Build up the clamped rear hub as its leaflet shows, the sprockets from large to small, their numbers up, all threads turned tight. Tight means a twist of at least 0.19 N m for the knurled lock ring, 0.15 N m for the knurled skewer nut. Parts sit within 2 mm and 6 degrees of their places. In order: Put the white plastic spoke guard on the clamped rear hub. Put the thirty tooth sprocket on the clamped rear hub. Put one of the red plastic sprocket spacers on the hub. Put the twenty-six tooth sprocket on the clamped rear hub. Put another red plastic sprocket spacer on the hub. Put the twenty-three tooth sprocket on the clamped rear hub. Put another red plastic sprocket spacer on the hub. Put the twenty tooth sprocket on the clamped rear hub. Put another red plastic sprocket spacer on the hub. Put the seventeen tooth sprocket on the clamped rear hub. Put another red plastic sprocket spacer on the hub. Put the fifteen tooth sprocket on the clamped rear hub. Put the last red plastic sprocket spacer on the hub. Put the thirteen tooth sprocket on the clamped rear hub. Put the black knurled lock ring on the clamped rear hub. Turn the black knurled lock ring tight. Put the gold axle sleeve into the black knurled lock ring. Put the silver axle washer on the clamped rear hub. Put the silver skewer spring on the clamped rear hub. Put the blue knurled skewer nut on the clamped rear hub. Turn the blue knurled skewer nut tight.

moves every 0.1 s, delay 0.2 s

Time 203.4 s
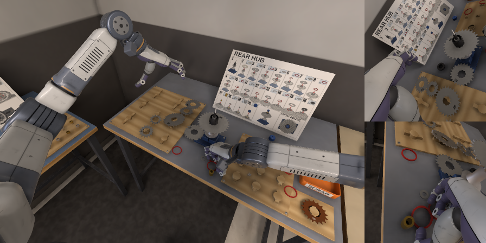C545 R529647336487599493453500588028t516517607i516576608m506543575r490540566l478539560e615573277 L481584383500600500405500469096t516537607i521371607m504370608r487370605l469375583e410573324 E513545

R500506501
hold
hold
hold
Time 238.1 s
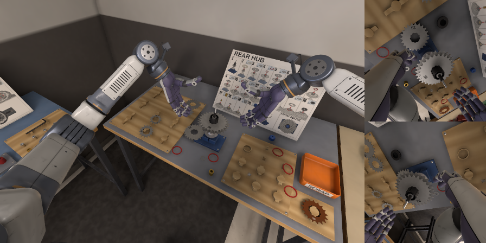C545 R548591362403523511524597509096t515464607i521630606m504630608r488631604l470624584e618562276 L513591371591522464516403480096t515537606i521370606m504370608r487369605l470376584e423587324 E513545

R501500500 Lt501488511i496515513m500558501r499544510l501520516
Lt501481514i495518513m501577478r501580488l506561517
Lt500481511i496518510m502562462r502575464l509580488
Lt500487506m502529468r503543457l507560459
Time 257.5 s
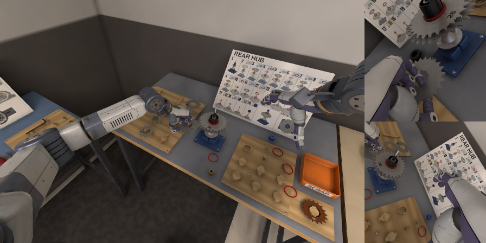C545 R566584331500600500487500599096t515464607i521630606m504630608r488631604l470624584e633548253 L499636375506600496418502443015t517474607i518433608m507455566r490458559l478459553e409592317 E513545

R447496527484521515500e467493554 L456506487498505498500t500490496m500499499r499499499l501500499
R449497525485521515500e464492548 L458508487498505498500
R451497523485521515500 L461510486498505499500
R453497523485522515500 L468513488498505500500
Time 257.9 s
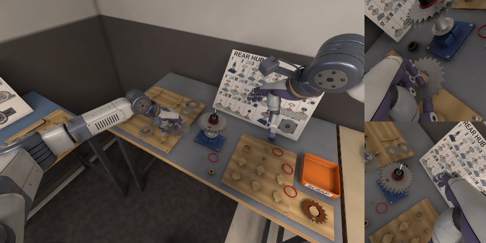C545 R553583337485598488504513599096t515464607i521630606m504630608r488631604l470624584e623546270 L489637372506600495415502447015t517474607i518433608m507455564r490458557l478458552e399590311 E513545

R452496524485522515500 L478513493
R450498525485522515500 L488514497499502499500
R450498524485522516500 L495514499
R451498523485522516500e463504524 L499511499
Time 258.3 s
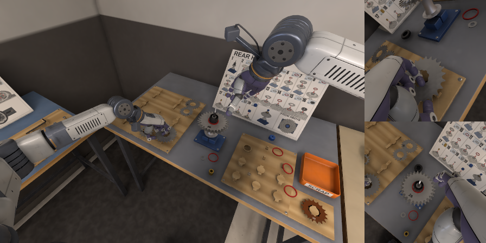C545 R530581348456587476530539587096t515464607i521630606m504630608r488631604l470624584e609545287 L474642367507599492412502453015t517474607i518433608m507455563r490457557l478458552e390589305 E513545

R451498522485522516500 L501508499
R455501520485522516500 L500504500
R461507517484523516500
R469519514484524516500
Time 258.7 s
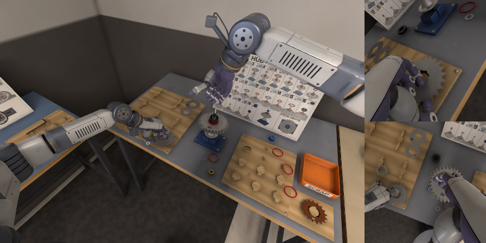C545 R509580357431569476542564564096t515464607i521630606m504630608r488631604l470624584e593548298 L473647367508599491411503454015t517474607i518433608m507455563r490457557l478458552e390591303 E513545

R476535511484523516500
R484549506484523517500
R493556502485522516500e508543492
R499559498485522516500e513545487
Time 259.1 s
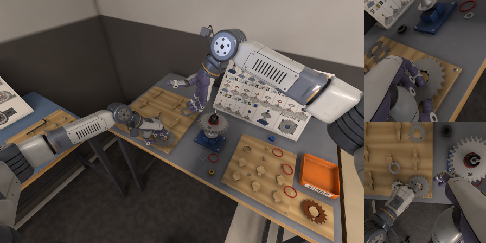C545 R495587364412547489541585534096t515464607i521630606m504630608r488631604l470624584e584557302 L473648367508599491411503454015t517474607i518433608m507455563r490457557l478458552e391591303 E513545

R501559497485522515500e512543485
R501547497488517512500
R501524499494509506500
hold
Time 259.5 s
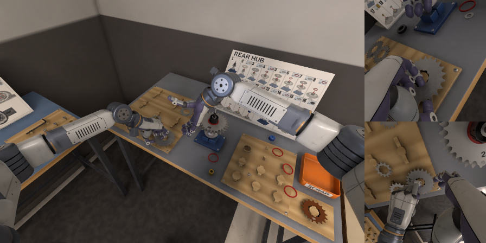C545 R492606365404527507528596507096t515464607i521630606m504630608r488631604l470624584e587575297 L472647367508599491411503454015t517474607i518433608m507455563r490457557l478458552e390591303 E513545

hold
hold
L501501500t501495498i501506497
Lt501500500i500501500
Lt500502500i500498500
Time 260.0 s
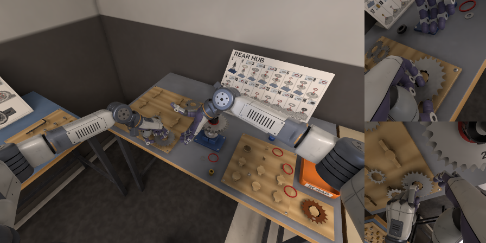C545 R492615365404521517520598496096t515464607i521630606m504630608r488631604l470624584e588579295 L473647367508599491411503454015t517474607i518433608m507455563r490457557l478458552e390591303 E513545

Lt499505500i500495500
Lt499506501i499493500m500501503r500501502l500501501
L500500500t499503500i498493500m500501506l501502503
Li498494500r501503504l500501502
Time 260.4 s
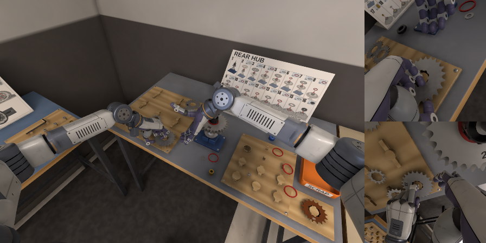C545 R492615365404521516520598497096t515464607i521630606m504630608r488631604l470624584e588579296 L473647367508599491411503454018t517477607i518432608m507455563r490457557l478458552e390591303 E513545

Lm500500506r500503504l500501505
Lm500500505r500502504
Lr500500502l501501504
Li499500501r500500502
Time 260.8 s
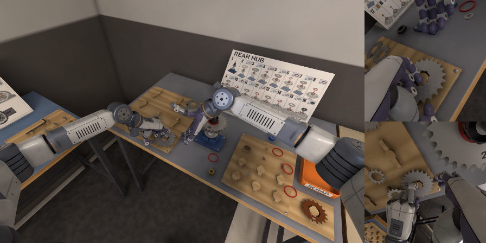C545 R492615365404521516520598497096t515464607i521630606m504630608r488631604l470624584e588579296 L473647367508599491411503454024t516480607i516425607m507456570r490460561l478460555e390591303 E513545

Li500501501m499500501r500500502
Lr500500502l500500501
Li500502500l500500501
Lr500499501
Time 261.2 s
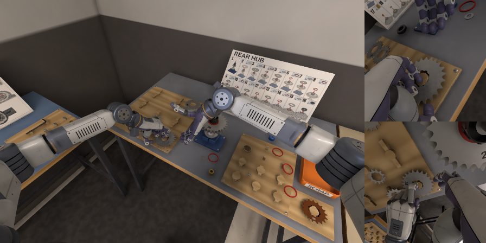C545 R492614365404521516520598497096t515464607i521630606m504630608r488631604l470624584e588579296 L473647367508599491411503454024t516480607i516425608m506456573r490461564l479461559e390591303 E513545

Li500502500r500499501
hold
hold
hold
